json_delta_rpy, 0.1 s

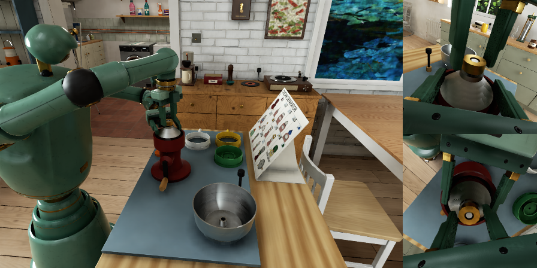R 530 10 239, 0 0 -100, 53 85 0, 42. L 524 16 201, 50 -85 -16, -86 -50 -1, 79. Base. Camera 720 -783 593, -8 89 -45, 100 9 1

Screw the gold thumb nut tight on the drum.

{"right": {"position": {"x": -0.3, "y": -0.1, "z": -0.4}, "rotation": {"roll": 0.0, "pitch": -0.1, "yaw": 11.4}}, "left": {"grip": 0.70}}
